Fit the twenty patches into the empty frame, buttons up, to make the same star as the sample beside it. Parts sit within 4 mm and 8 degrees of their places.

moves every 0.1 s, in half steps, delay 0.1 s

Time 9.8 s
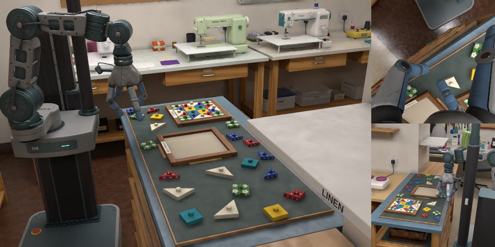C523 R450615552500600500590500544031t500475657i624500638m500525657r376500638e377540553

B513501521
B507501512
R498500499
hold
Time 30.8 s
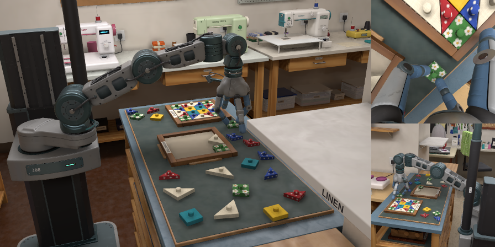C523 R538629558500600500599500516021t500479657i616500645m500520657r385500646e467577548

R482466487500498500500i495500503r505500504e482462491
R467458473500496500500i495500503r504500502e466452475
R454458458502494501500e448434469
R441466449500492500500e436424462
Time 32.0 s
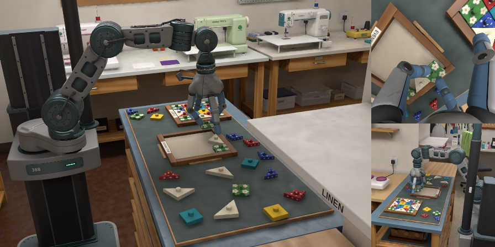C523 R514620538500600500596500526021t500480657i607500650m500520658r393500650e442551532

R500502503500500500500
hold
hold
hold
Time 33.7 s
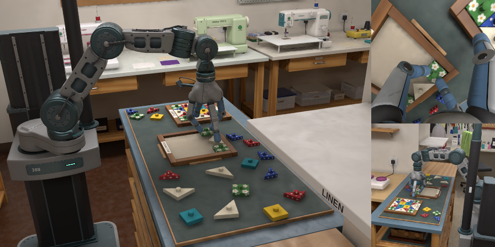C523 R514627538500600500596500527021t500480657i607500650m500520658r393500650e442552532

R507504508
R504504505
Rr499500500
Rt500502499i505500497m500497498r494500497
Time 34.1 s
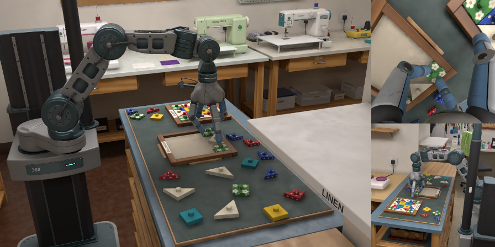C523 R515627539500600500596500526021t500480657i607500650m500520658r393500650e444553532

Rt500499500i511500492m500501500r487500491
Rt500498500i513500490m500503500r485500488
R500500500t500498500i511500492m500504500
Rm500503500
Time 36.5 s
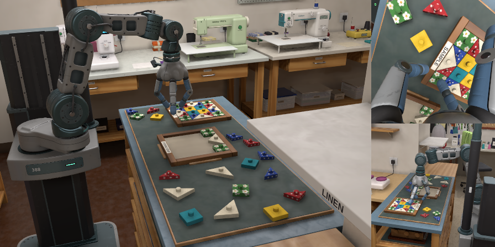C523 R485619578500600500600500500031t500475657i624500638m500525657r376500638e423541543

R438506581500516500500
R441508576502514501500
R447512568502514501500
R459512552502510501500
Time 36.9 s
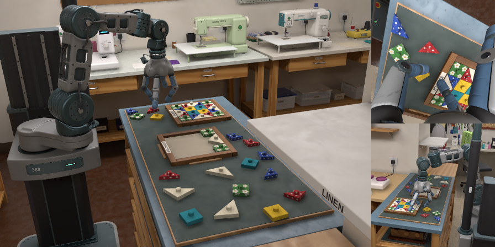C523 R472620595501600500599499489031t500475657i624500638m500525657r376500638e419540548

R472508534500506500500
R486504515
R496500505
R500498500502500501500
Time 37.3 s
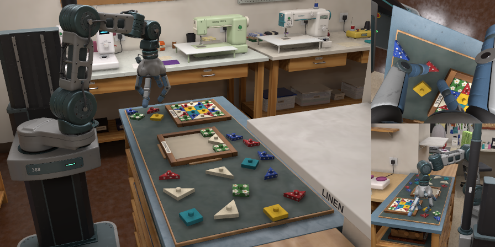C523 R465622603501600499599499483031t500475657i624500638m500525657r376500638e418540551

hold
hold
hold
R502512501
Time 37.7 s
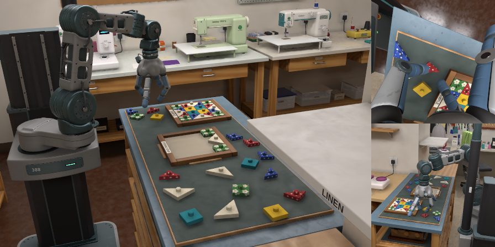C523 R465622603500600500599500483031t500475657i624500638m500525657r376500638e418540551

R500522503
R499526502
R497524500
R500520500
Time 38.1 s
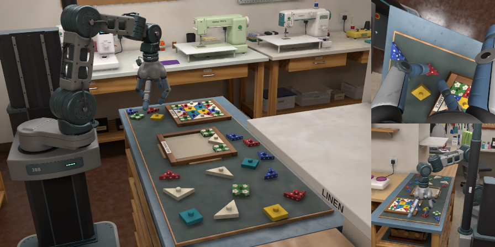C523 R465625603500600500599500483031t500475657i624500638m500525657r376500638e419540552

R500516500
R500510500
R498508499t500505500m500495500
hold
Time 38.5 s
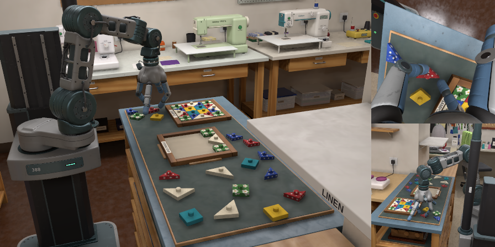C523 R465629603500600500599500483031t500475657i624500638m500525657r376500638e420541552

R500504500t500505500m500495500
Rt500505500m500495500
R500504500t500505500m500495500
Rt500501499m500497499
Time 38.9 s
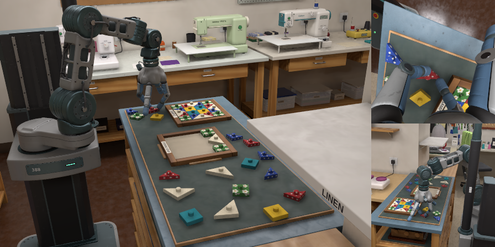C523 R465629603500600500599500483021t500481657i624500638m500521658r376500638e420541552

Rt500504497i498500502m500493496r502500502
Ri495500504r505500504
Rt500504498i493500506r506500506
Ri493500505r506500505
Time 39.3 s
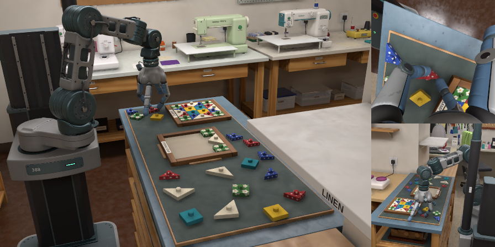C523 R465629603500600500599500483021t500481657i621500641m500520658r379500641e420541552

R500498500i493500505r507500505
R500490500i493500505r505500503
R505478494500498500500i494500504r505500503
R513466480500496500500i494500504r507500504
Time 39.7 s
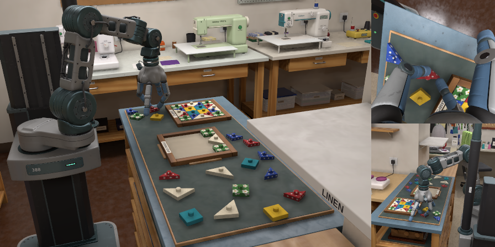C523 R466628603500600500599500483021t500481657i612500647m500520657r387500647e420541552

R529460457500492500500
R546456434500488500500
R555462419499486502500
R560472412499486502500
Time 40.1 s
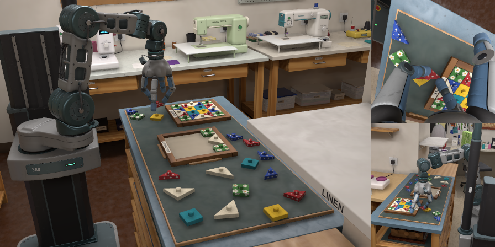C523 R473620593500600500600500490021t500481657i608500650m500520657r393500650e419540548

R562486409498484499500
R562496409498484499500
R562498409500484500500
R564500410500484500500
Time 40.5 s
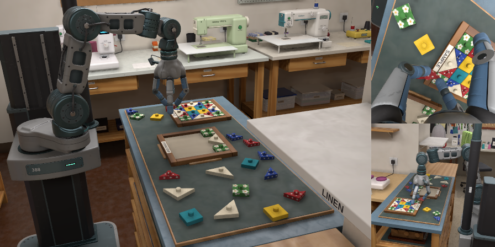C523 R484617576500600500600500500021t500481657i608500650m500520657r393500650e422541542

R562500409498484499500
R561500411498486499500
R563502412500484497500
R564504410501484498500
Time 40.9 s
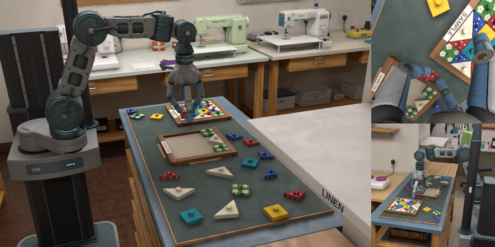C523 R499617555499600500599501513021t500481657i608500650m500520657r393500650e429544537

R560506412500484500500
R555510419498486499500
R544510433498490499500
R533508452498492499500
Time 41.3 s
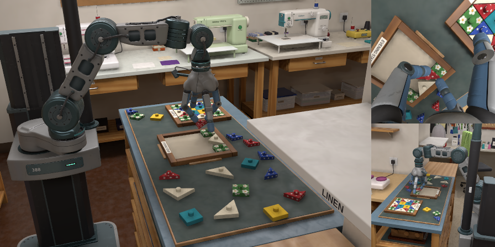C523 R511619537499600500597501524021t500481657i608500650m500520657r393500650e438549532

R519506474
R509502492
hold
hold
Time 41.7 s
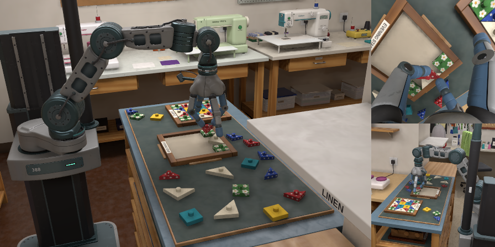C523 R514620532499600500596501527021t500481657i608500650m500520657r393500650e443552530

hold
R497502500
R498508499
R500510500
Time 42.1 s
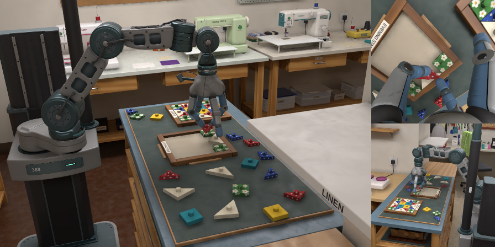C523 R514620533500600500596501527021t500481657i608500650m500520657r393500650e442552530

R500512500
R500512500501502498500
R500512500
R500510500500500500500
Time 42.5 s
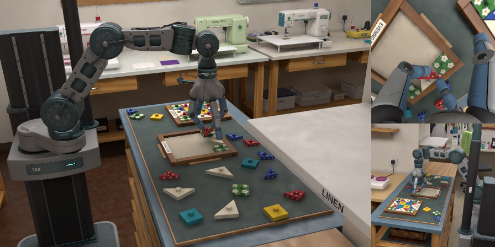C523 R514622532500600500596500526021t500481657i608500650m500520657r393500650e442552530

R500510500
R500512500
R500512500
R500512503
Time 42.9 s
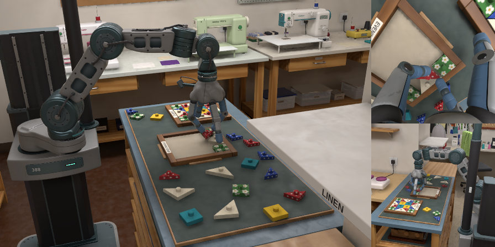C523 R514625532500600500596500526021t500481657i608500650m500520657r393500650e443552530

R504508505
R505506506
R507504508
R507504508
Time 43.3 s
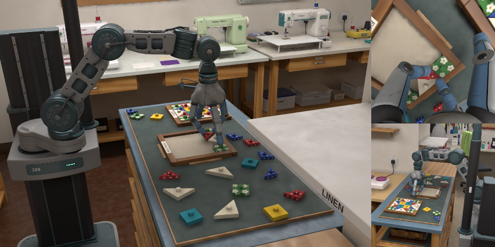C523 R515626533500600500596500526021t500481657i608500650m500520657r393500650e444553530

R506502505
R503502502
Rt500503499i503500498m500496498r496500498
Rt500500499i511500492m500500499r488500492
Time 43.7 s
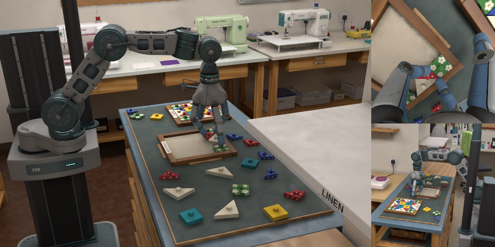C523 R516627534500600500597500526021t500480657i608500650m500520657r393500650e445554531

Rt500498500i515500488m500502500r488500491
Rt500498500i513500490r489500492
Rm500502501r493500494
Rr495500496
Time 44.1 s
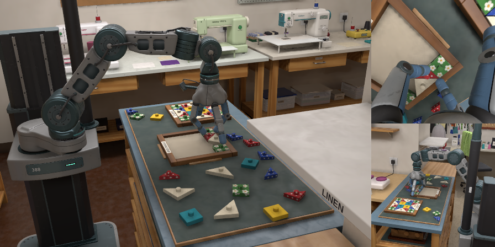C523 R516627534500600500596500526024t500478657i622500639m500521657r379500641e445554531

hold
hold
hold
R498500499
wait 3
R500490500
R500480497
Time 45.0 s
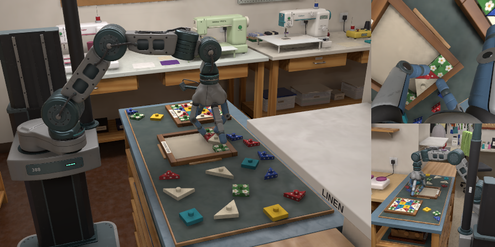C523 R516627534500600500596500526025t500478657i624500638m500522658r376500638e445553531

R500474487500494500500
R501472471500488500500t500497500m500503500
R504472451500478500500
R504478434500470500500
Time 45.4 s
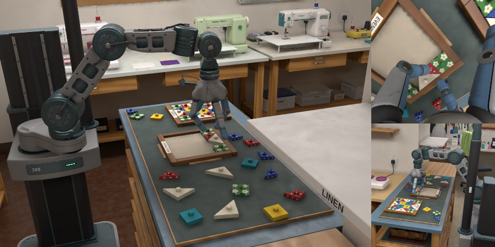C523 R516623531500600500595500530026t500477657i624500638m500522658r376500638e444553530

R504486421500466500500
R505492416500464500500
R505494416500464500500
R506498418500464500500
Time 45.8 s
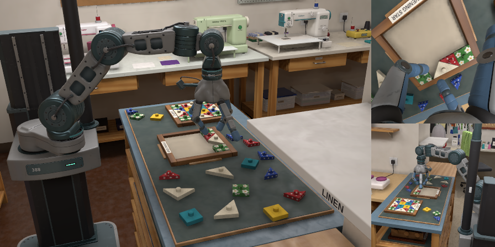C523 R517619516500600500586500552031t500475657i624500638m500525658r376500638e445555523

R506500418500464500500
R506502418500464500500
R503502418500464500500
R505504419500464500500e520542463
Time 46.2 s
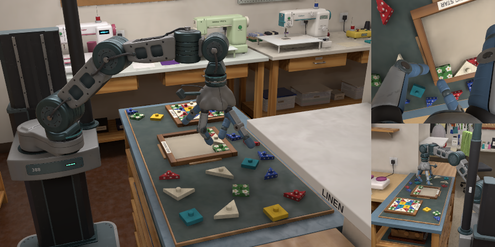C523 R518619499500600500569500573031t500475657i624500638m500525658r376500638e449561515

R507508423500466500500e521548465
R507512430500470500500e524548468
R505512446498478499500e517538473
R503508465498484499500
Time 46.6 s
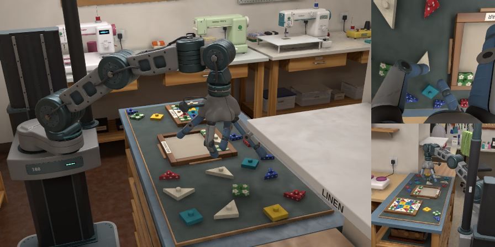C523 R519621483499600500549500587031t500475657i624500638m500525658r376500638e453569508

hold
R500500493500498500500
R502500501
hold
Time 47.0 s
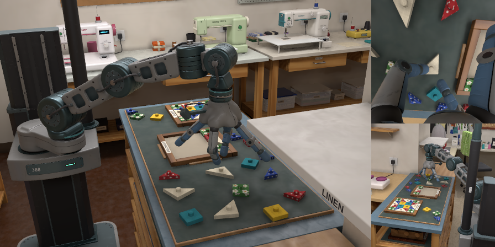C523 R520622478500600500543500590031t500475657i624500638m500525658r376500638e455573505

hold
hold
R500510500
R499520502
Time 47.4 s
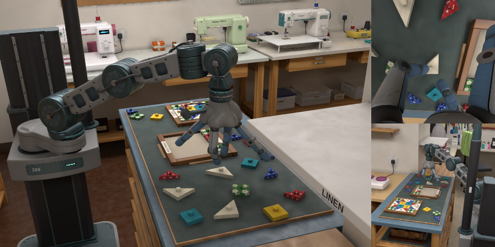C523 R520622478500600500543500590031t500475657i624500638m500525658r376500638e455573506

R497526500
R497524500
R500520500
R500516500e494504491
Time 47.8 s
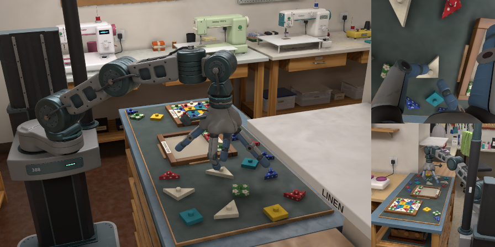C523 R520626478500600500543500590031t500475657i624500638m500525658r376500638e454572505

R500510500e496506489
R498506499t500505500m500495500e496506492
R500506500e498504496
R502504501t500505500m500495500e498502499
